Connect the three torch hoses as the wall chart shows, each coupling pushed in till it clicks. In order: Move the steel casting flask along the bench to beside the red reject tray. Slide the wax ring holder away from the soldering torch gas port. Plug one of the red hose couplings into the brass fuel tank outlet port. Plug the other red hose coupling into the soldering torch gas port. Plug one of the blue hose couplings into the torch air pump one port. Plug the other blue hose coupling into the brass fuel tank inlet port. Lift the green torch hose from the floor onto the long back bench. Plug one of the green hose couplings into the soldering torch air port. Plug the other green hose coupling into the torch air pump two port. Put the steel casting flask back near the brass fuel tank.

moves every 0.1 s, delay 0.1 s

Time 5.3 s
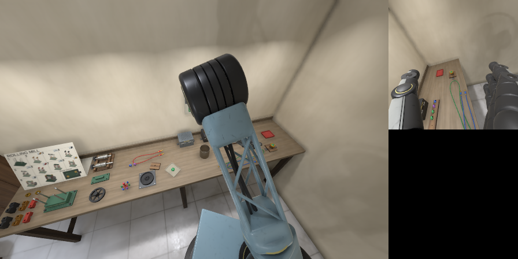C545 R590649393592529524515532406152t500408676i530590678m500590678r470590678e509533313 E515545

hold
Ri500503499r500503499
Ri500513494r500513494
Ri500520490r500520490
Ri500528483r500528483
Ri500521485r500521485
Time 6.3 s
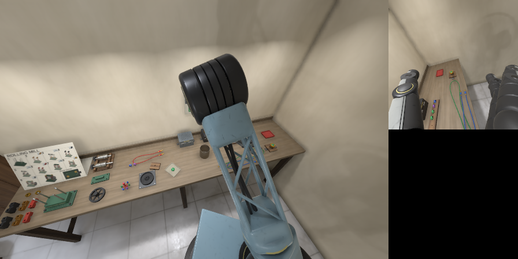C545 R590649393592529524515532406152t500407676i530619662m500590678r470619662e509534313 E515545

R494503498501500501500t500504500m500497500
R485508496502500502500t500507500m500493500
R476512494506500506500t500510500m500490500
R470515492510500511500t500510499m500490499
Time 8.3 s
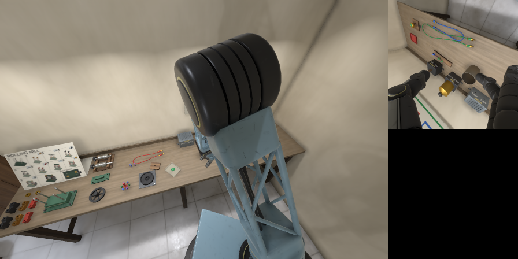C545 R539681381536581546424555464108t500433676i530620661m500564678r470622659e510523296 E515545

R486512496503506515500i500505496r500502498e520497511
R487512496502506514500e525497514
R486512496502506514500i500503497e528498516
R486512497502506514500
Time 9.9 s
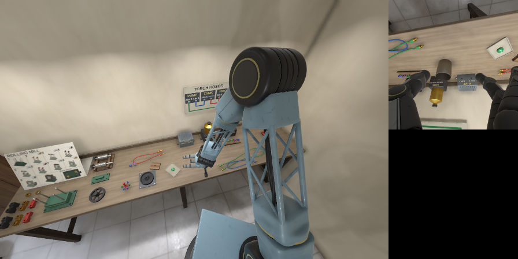C545 R515702375498588547400500495108t500433676i530625657m500564678r470625657e538530321 E515545

R501500500
hold
B506500500
B520500500
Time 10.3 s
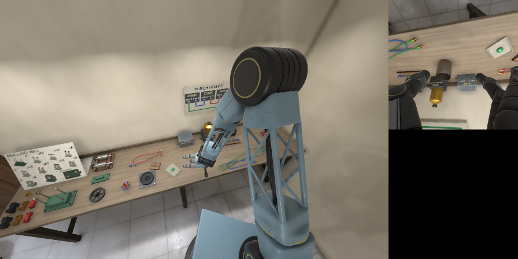C545 R515702375498588547400500495108t500433676i530625657m500564678r470625657e539530322 E515545

B535500500
B547500501
B554500501
B556500501
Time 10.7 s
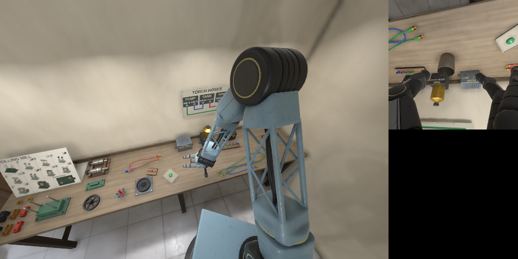C545 R515702375498588547400500495108t500433676i530625657m500564678r470625657e538530319 E515545

B551500500
B542500500
B528500500
B512500500
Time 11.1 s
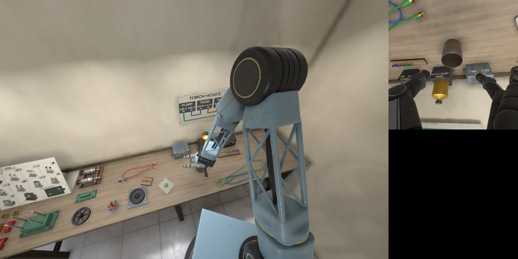C545 R515702375497588547400500495108t500433676i530625657m500564678r470625657e538530320 E515545

hold
hold
R501509503t500502500m500498500 B501500500
R502520506t500505500i500496504m500493500r500496504
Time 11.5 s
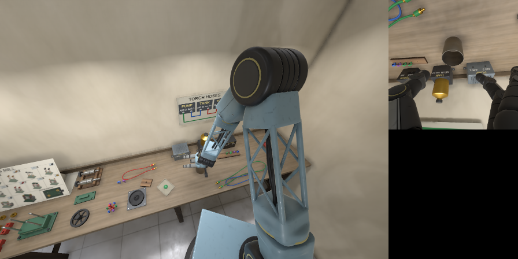C544 R515702375498588547400500495108t500433676i530625657m500564678r470625657e539530322 E515545

R501528508t500501500i500500501m500499500r500499500
R501531509r500500499
R502533509r500502498e502531532
R502533511i500501499e501531529
